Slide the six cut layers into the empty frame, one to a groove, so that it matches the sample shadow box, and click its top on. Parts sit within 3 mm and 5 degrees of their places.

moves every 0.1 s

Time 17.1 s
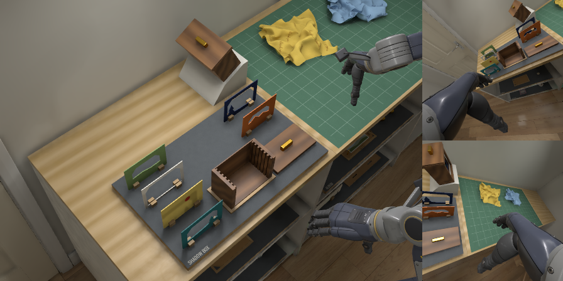C554 R591739472492599493502508600096t515488623i521606624m504606625r487607622l472604602e668687476 L567737363500600500583500444096t515512623i521394624m504394625r487393622l472396602e601733287

R501499500 L501499500
B502502499
B507508496
B514515492
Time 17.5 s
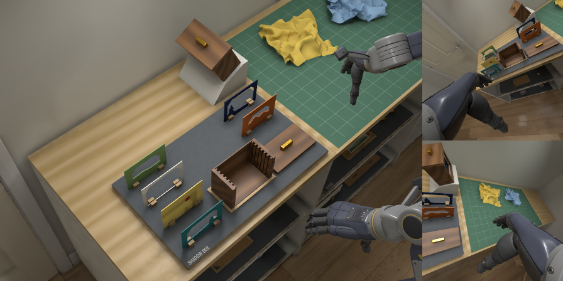C554 R590739472492599493503508600096t515488623i521606624m504606625r487607622l472604602e667687476 L565736364500600500583500444096t515512623i521394624m504394625r487393622l472396602e598733287

B521522488
B527529485
R498501498 B532535482
B537540480
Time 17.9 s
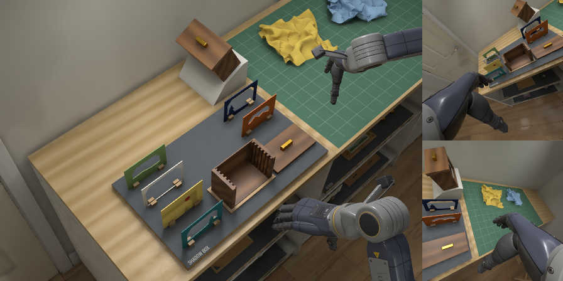C554 R579739473492599493507508599096t515488623i521606624m504606625r487607622l472604602e656687473 L549737366500600500580500440096t515512623i521394624m504394625r487393622l472396602e579732288

B541544478
B543546476
B545547475
B545548475
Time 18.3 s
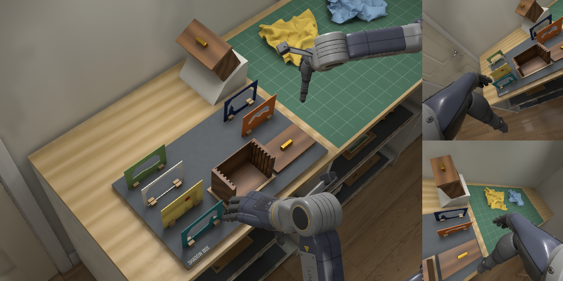C554 R560739475491599494514507599096t515488623i521606624m504606625r487607622l472604602e637687470 L523737370500600500576500434096t515512623i521394624m504394625r487393622l472396602e547732291

B544547475
B542545476
L503499499 B540542478
B535538480
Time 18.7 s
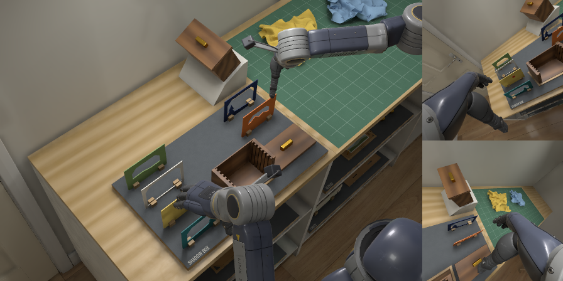C554 R540739479491599494522507597096t515488623i521606624m504606625r487607622l472604602e619687468 L494737377500600500570500428096t515512623i521394624m504394625r487393622l472396602e516733296

B530532483
B525526486
B519520490
B511513494
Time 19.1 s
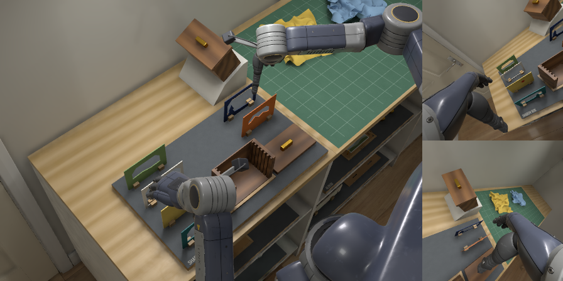C554 R531739482491599495526508596096t515488623i521606624m504606625r487607622l472604602e608687467 L481737382500600500567500426096t515512623i521394624m504394625r487393622l472396602e497733300

B504505497
hold
hold
hold
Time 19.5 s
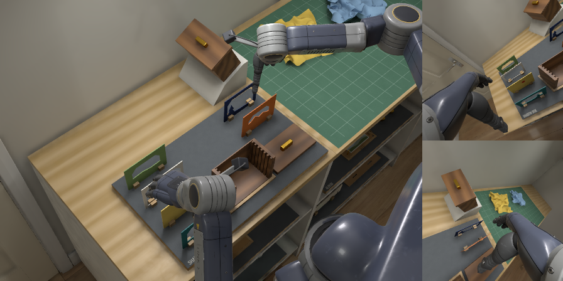C554 R532739482490599495527508596096t515488623i521606624m504606625r487607622l472604602e607687467 L482736382500600500567500426096t515512623i521394624m504394625r487393622l472396602e495733300

hold
hold
hold
hold
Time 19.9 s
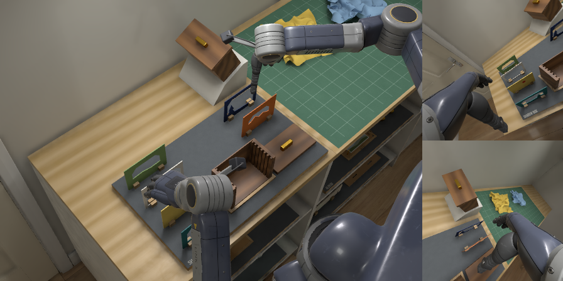C554 R531739482491599495526508596096t515488623i521606624m504606625r487607622l472604602e607687467 L481737382500600500567500426096t515512623i521394624m504394625r487393622l472396602e495733300

hold
hold
hold
Lr500501500
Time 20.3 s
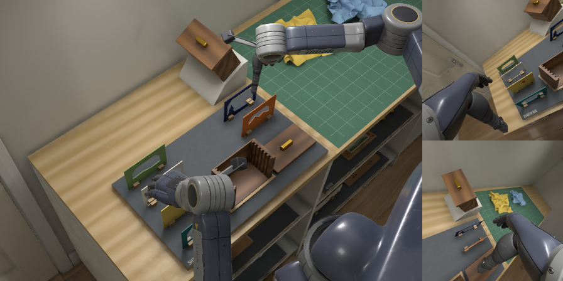C554 R531739482491599495527508596096t515488623i521606624m504606625r487607622l472604602e607687467 L481737382500600500567500426096t515512623i521394624m504394625r487393622l472396602e495733300

Li501500500m501500500r500518501l500505503
Li502500500r501547490l503533506
Lm502500500r502563461l507560489
Li502500500r502546449l507559460
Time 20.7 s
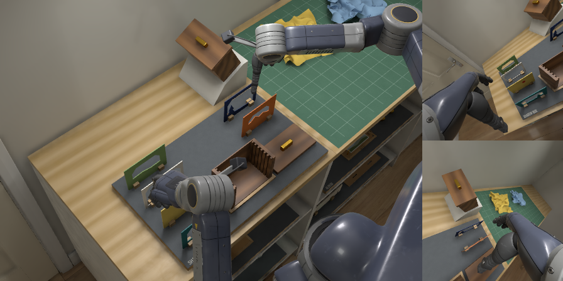C554 R531739482491599495526508596096t515488623i521606624m504606625r487607622l472604602e607687467 L481737382500600500567500426096t515512623i523395624m505394625r489451599l477443603e495733300

Lr501520456l502532454
Ll500507468
Lr501500493l501498489
Ll500499497
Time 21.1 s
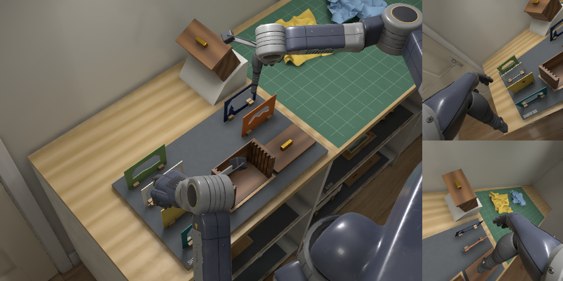C554 R531739482491599495526508596096t515488623i521606624m504606625r487607622l472604602e607687467 L481737382500600500567500426096t515512623i524395624m506394625r490460567l478461561e495733300

Rr500499500 Lr500500499l501500498
Ri501500500m501500500r500482501l500495503 Lr500500499
Ri502500500r501452490l503467506 Ll501500499
Rm502500500r502437461l507440489
Ri502500500r502454449l507441460
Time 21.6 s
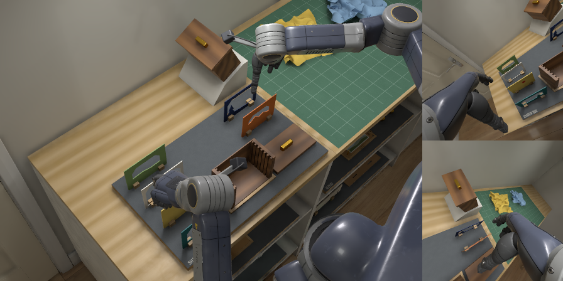C554 R531739482491599495526508596096t515488623i523605624m505606625r488559611l476571608e607687467 L481737382500600500567500426096t515512623i524395624m506394625r490460566l479461560e495733300

Rr502480458l502468454
Rr501497482l501494468
Rl501501491
Rr500501496l501501496
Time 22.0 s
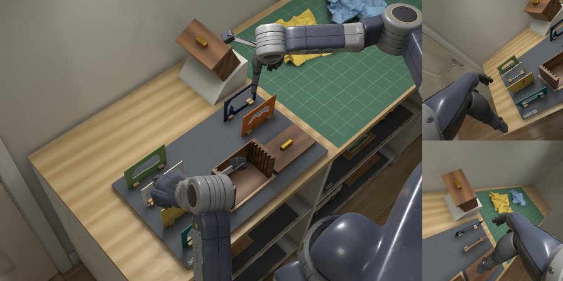C554 R531739482491599495526508596096t515488623i524605624m506606625r490539570l478539562e607687467 L481737382500600500567500426096t515512623i524395624m506394625r490460566l479461560e495733300

R501504499r500501496e499505500 L501504500e499504501
R501512499r500500498l500500498e499513500 L501512500e499512501
R501520500r500500499l500500499e499520500 L501519499e500519500
R501523500r500500499e499523500 L501523499e502523500
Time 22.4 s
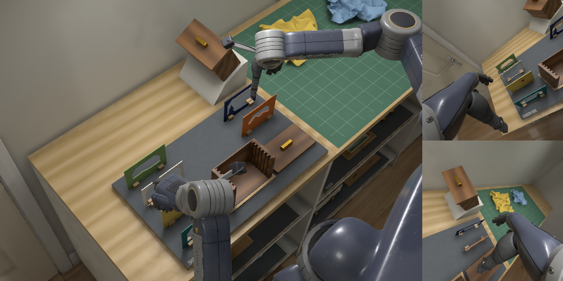C554 R531745482491599495526508596096t515488623i524605624m506606625r490540567l479539560e607692467 L481742382500600500567500426096t515512623i524395624m506394625r490460566l479461560e495738300

R501524499e499523500 L501524500e503524500
R501521499e499521500 L501521500e501521501
R501514499e499517500 L501514499e496516502
R501505500e499509500 Le494507502
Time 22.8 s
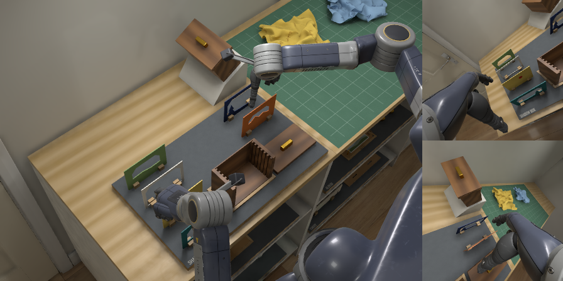C554 R531754482491599495527508596096t515488623i524605624m506606625r490540566l479539560e607701467 L481751382500600500567500426096t515512623i524395624m506394625r490460566l479461560e496747300

hold
hold
R502500499
hold
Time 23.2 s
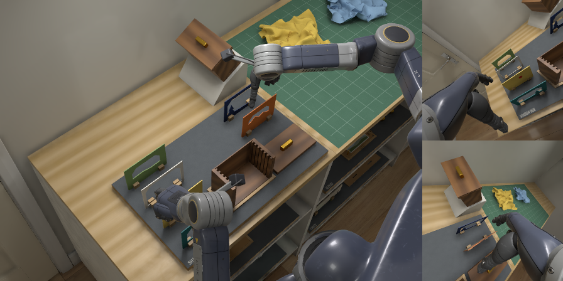C554 R531754482491599495526508596096t515488623i524605624m506606625r490540566l479539560e607702467 L481751382500600500567500426096t515512623i524395624m506394625r490460566l479461560e495747300

Rt500504501i500493501m500496500 L501501500t500496501i500507501m500504500
R503501502500497503500t500512501i500485501m500488500 L499502502502500498500t500488501i500515501m500512500
R506502504500494506500t500511501i500486501m500488500 L497503503505500496500t500489501i500514501m500512500
R509504505499491509500t500513500i500489500m500488500 L496504506507499493500t500487500i500511500m500512500
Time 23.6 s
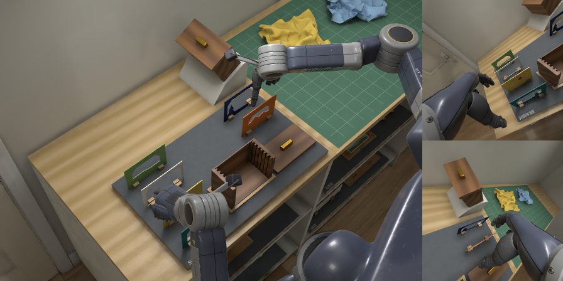C554 R531754482488599494523508597086t515495624i524594626m506599625r490540566l479539560e611703468 L480752383502600502567500425087t515505624i524406626m506401625r490460566l479461560e497749300

R510505507499489511500t500512500i500489500m500488500 L495505508509499491500t500488500i500511500m500512500
R511505508499489512500t500513500i500489500m500488500 L494507509510499491500t500487500i500511500m500512500
R510505507499489512500t500514500i500489500m500488500 L493507508510499491500t500486500i500511500m500512500
R510504507499489512500t500512500i500488500m500488500 L493507508510499491500t500488500i500512500m500512500
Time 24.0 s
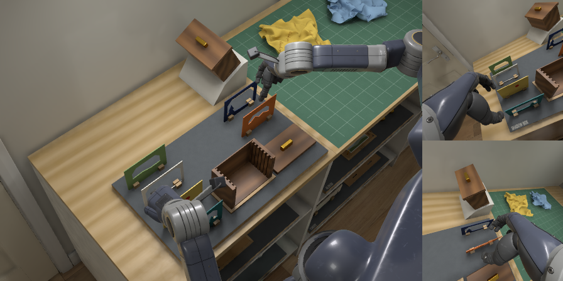C554 R535757486471595489503512599054t515512624i524579626m506582625r490540566l479539560e628709469 L478755388518597517568501427054t515488624i524421626m506418625r490460566l479461560e503755300

R510504507499489512500t500510500i500488500m500488500e538515495 L493507508511499491500t500490500i500512500m500512500
R510505507499489512500t500509500i500488500m500488500e537517492 L493508508511499490500t500491500i500512500m500512500
R510506507499489512500t500509500i500494500m500489500e533518490 L493508508510500490500t500491500i500506500m500510500
R510505508499488512500t500508500i500496500m500495500 L493508509510500491500t500492500i500504500m500505500
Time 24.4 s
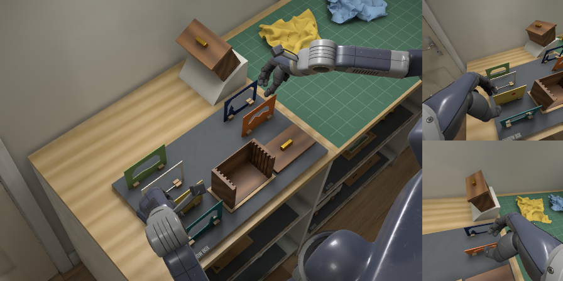C554 R539759489457588482484512598028t515524624i524566626m506568626r490540566l479539560e644716466 L475758392532589532569502427028t515476624i524434626m506432625r490460566l479461560e508760302

R510505508499488512500t500503500m500497500 L493508509510499491500t500497500m500503500
R510505508499489512500i500498500 L493507509510499491500i500502500
R509506507499489512500t500507498i499495498m500495498r500500499l500500499 L493508508510499491500t500492498i499505498m500506498r500500499l500500499
R509506507499489512500t500502500i500500499m500499500r500501500l501500500 L493508508510499491500t500498500i500500499m500501500r499500500l500500499
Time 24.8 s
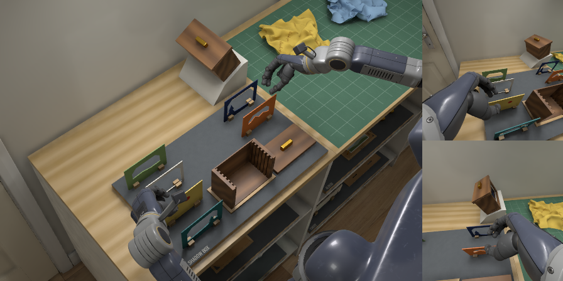C554 R542761492446579471464509593020t515528624i524563625m506564625r490540566l479539559e655725459 L472762397544578546570503428020t515472624i524437625m506436625r490460566l479461560e512763305

R509505508499489511500i500501500r500500501 L494509509510499491500i500499500r499500500l501500500
R509505508499489511500r500500501l500500501 L495515508509499491500r500500501l500500501e507505504
R509507508499489512500 L495522506507499493500
R509511508500489512500 L497521503504499496500
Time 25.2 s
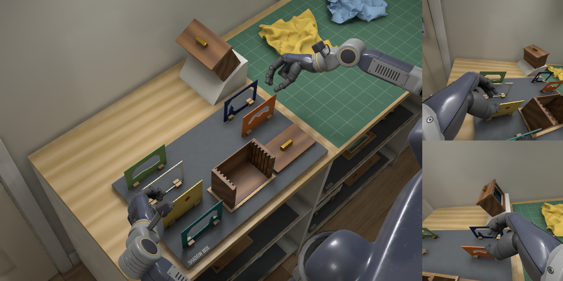C554 R546764496438568460448503586020t515529624i524564625m506564625r490540567l479539560e659734453 L469768402552565555571503430020t515470624i524436625m506436625r490460566l479461560e515766307

R508516506500490510500 L500516500502500499500
R505519502500493507500e490519491 L501508499501500500500
R502519500 L500502499
R501511499
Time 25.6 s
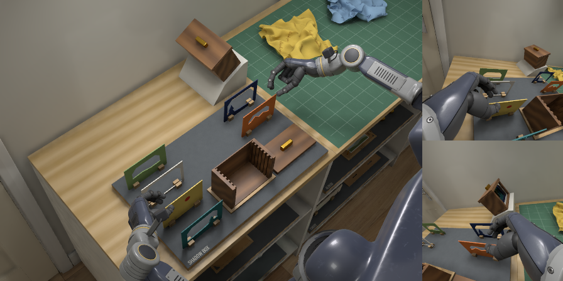C554 R548772498436561454440497580020t515529624i524564625m506564625r490540567l478539560e655743448 L469772402553563557571503430020t515470624i524436625m506436625r490460567l478461560e518767308

R500503499
hold
hold
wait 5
R501498498 L501499498
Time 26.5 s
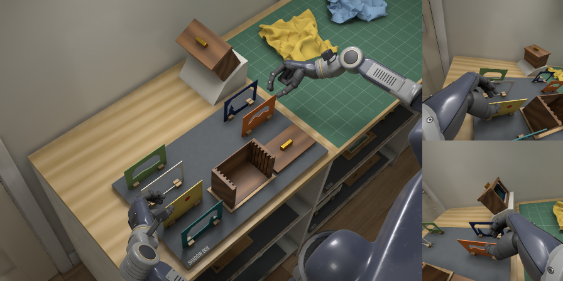C554 R548773498436562454440497580020t515529624i524564625m506564625r490540567l478539560e655744448 L469773402553563557571503430020t515470624i524436625m506436625r490460567l478461560e518767308

hold
hold
hold
L500509498t500494500i500505500m500505500
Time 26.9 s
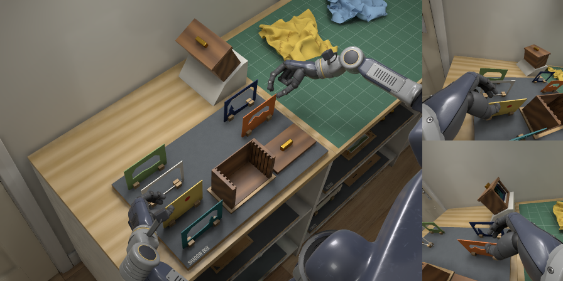C554 R548772497436562454440497580020t515529624i524564625m506564625r490540567l478539560e655744448 L469772402553563557571503430020t515470624i524436625m506436625r490460567l478461560e518767308

L500518497
L501519498i500505500m500505500
L501514498t500495500i500506500m500505500
L501507499t500495500i500505500m500505500
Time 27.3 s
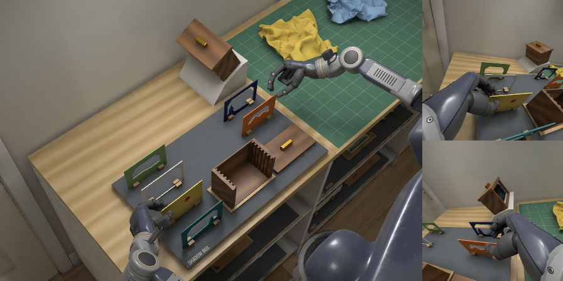C554 R548772497436562454440497580020t515529624i524564625m506564625r490540567l478539560e655744448 L469780401553563557571503430008t515464625i524442626m506442626r490460567l479461560e521768309

L500502499i500506500m500505500
Lt500495500i500506500m500506500
Lt500498499i500502499m500501499l500500499
Lt501490496i498505497m500504497r500500498l500500498
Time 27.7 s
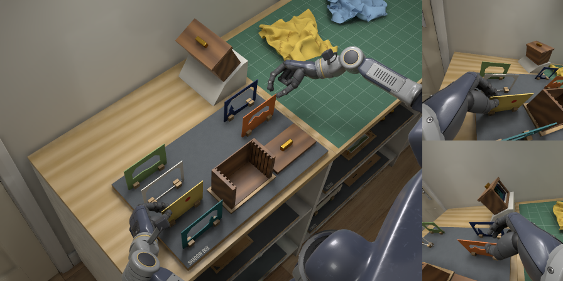C554 R548772497436562454440497580020t515529624i524564625m506564625r490540567l478539560e655744448 L469781401553563557571503430000t515461625i524447626m506445626r490460566l478461560e521768309

Lt502482492i497508495m499508494r500500497l501500497
Lt502479490i497510495m499511494
Lt502480491r500500497l501499497
Lm500510495r500500497
Lt503481492l501500498
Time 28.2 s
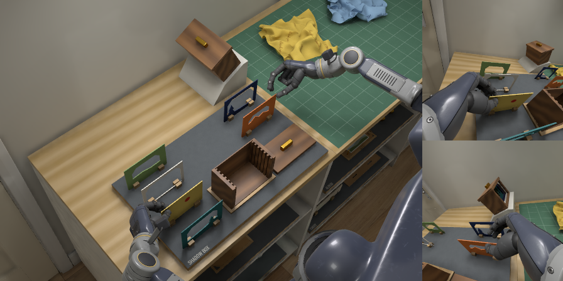C554 R548772497436562454440497580020t515529624i524564625m506564625r490540567l478539560e655744448 L469781401553563557571503430000t515458623i523447625m506446625r490460562l479460555e521768309

Lr500500497l500500498
hold
Lr500502498l500500498
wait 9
L501489499
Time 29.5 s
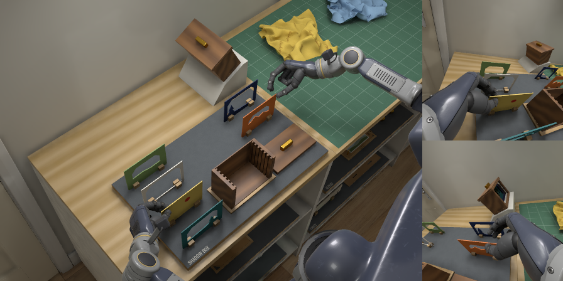C554 R548772497436562454440497580020t515529624i524564625m506564625r490540567l478539560e655744448 L469781401553563557571503430000t515458623i523447625m507446625r490462559l479460553e521768309

L501477499
L501466499e484492494
L501458499500500499500e479489493
L501454500e477487495
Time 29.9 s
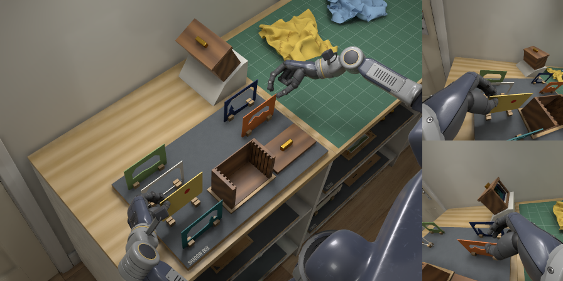C554 R548772497436562454440497580020t515529624i524564625m506564625r490540567l478539560e655744448 L469767401553563557571503430000t515458623i523447625m507446625r490462559l479460553e516765307

L505454502501500499500e477487497
L515461510501500498500
L525471519
L533484526501500499500
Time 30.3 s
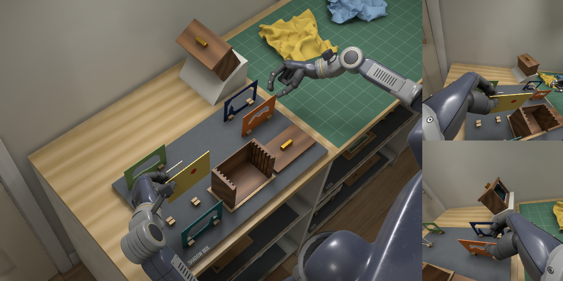C554 R548772497436562454440497580020t515529624i524564625m506564625r490540567l478539560e655744448 L474751404554562557571502430000t515458623i523447625m507446625r490462559l479460553e508762307

L537496529501500499500
L538501530501500498500e505505512
L538502530
L538502529501500499500
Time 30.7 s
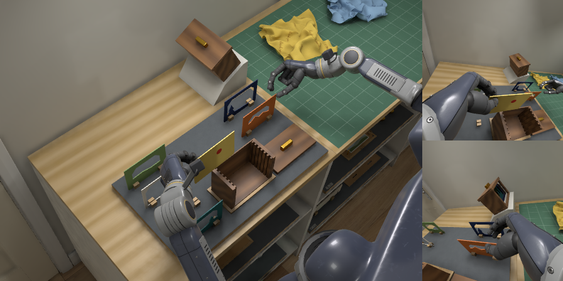C554 R548772497436562454440497580020t515529624i524564625m506564625r490540567l478539560e655744448 L492749419556560557571501430000t515458623i523447625m507446625r490462559l479460553e510764313

L536502527
L528501521500500499500
L519500513
L509500506
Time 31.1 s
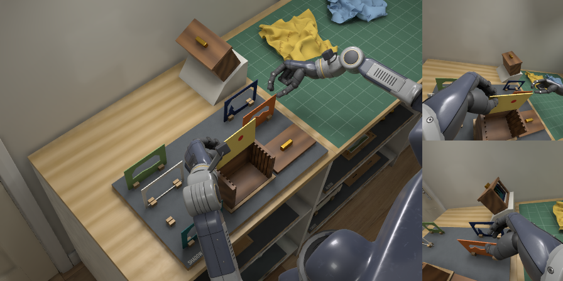C554 R548772498436562454440497580020t515529624i524564625m506564625r490540567l478539560e655744448 L504750429557559557571500430000t515458623i523447625m507446625r490462559l479460553e511765318

L502500500501500500500
hold
L500499498
hold
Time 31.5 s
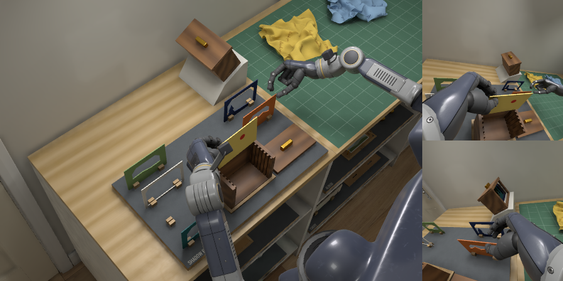C554 R548772497436562454440497580020t515529624i524564625m506564625r490540567l478539560e655744448 L505750430556559558571500430000t515458623i523447625m507446625r490462559l479460553e512766318

hold
hold
L500504499502500501500
L500507499503500501500e510505495
L500508499503500501500e508504496
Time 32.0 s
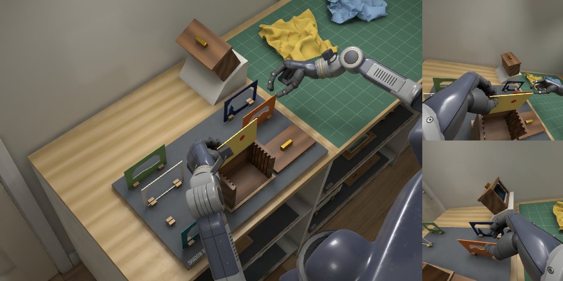C554 R548772497436562454440497580020t515529624i524564625m506564625r490540567l478539560e655744448 L505752430556558559571503430000t515458623i523447625m507446625r490462559l479460553e514767318

L500507498
L500504498
L499502498
L500501498498500501500
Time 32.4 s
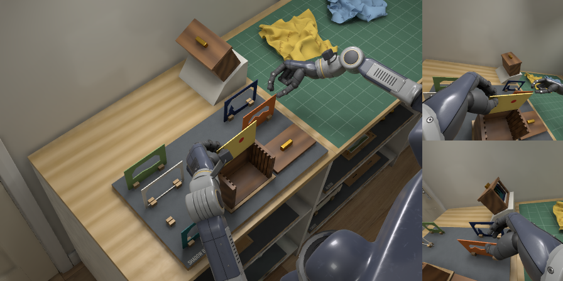C554 R548772497436562454440497580020t515529624i524564625m506564625r490540567l478539560e655744448 L505754430555558560571504430000t515458623i523447625m507446625r490462559l479460553e516768317

L501501499498500502500
L502503501498500503500
L503505501
L502504500499500501500
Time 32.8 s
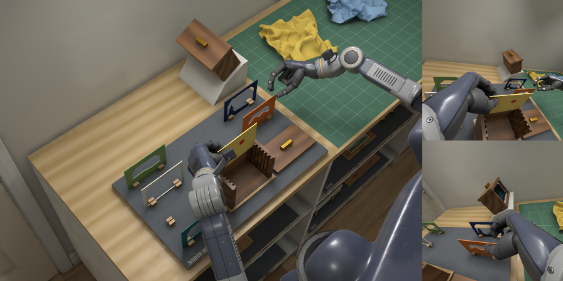C554 R548772497436562454440497580020t515529624i524564625m506564625r490540567l478539560e655744448 L505756430554561558571504430000t515458623i523447625m507446625r490462559l479460553e516768317

hold
hold
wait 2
L500510499
L500521499
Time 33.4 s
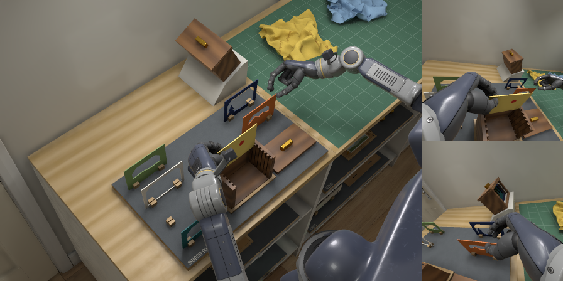C554 R548772497436562454440497580020t515529624i524564625m506564625r490540567l478539560e655744448 L505758430553562558571504430000t515458623i523447625m507446625r490462559l479460553e517768317

L500526498
L500526498
L500522499
L500515499
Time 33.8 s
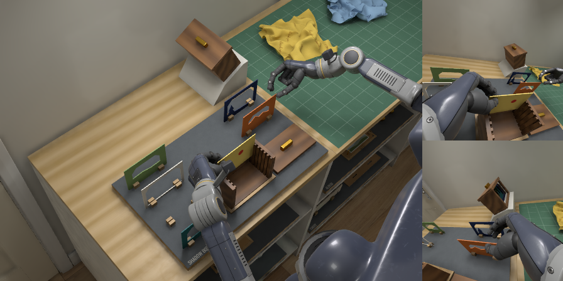C554 R548772497436562454440497580020t515529624i524564625m506564625r490540567l478539560e655744448 L505769430553562558571504430000t515458623i523447625m507446625r490462559l479460553e526771316

L501507498
hold
L500499499
hold
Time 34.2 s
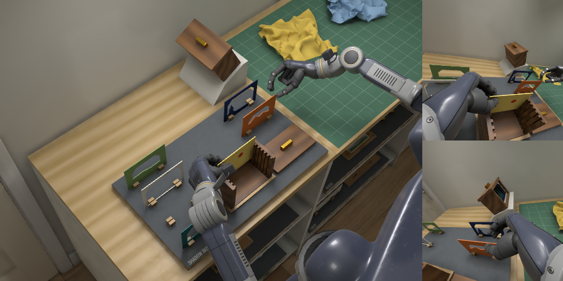C554 R548772497436562454440497580020t515529624i524564625m506564625r490540567l478539560e655744448 L505771430553562558571504430000t515458623i523447625m507446625r490462559l479460553e527772316

R500501499t500505500i500496500m500496500 Lt502485494i499507497m499507496
R500509498t500506500i500495500m500495500 L500500498t501495498i500503499m500502499
R499517497i500495500m500495500 L500501499t500501500i500499500m500499500
R499518497t500505500i500495500m500495500 L500501499t500502500i499498500m500498500
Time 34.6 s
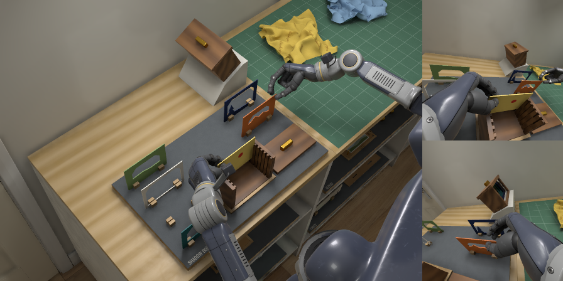C554 R548776497436562454440497580010t515534625i524560625m506560626r490540567l478539560e654746447 L505771430553562558571504430000t515459624i524446625m507446625r490462559l479460553e527772316

R499514498t500505500i500495500m500495500 Lt500503500i500497500m500497500
R500507498t500505500i500494500m500495500 Lt500504500i500496500m500495500
Rt500505500i500494500m500494500 L500498499t500509500i500492500m500490500r500500502l500500503e495498498
Rm500497500 L498490499i500493500m500489501r500499505e488496498
